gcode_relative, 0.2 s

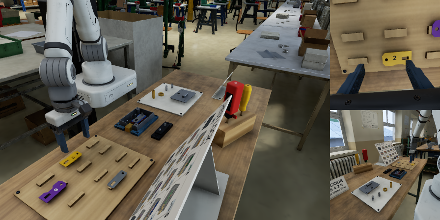R 365 -413 65, 0 0 -100, -1 -100 0, 72. Base. Camera 843 -729 490, -40 75 -52, 87 48 2

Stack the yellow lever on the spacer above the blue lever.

G91 G1 X-3.3 Y-14.2 Z-15.7
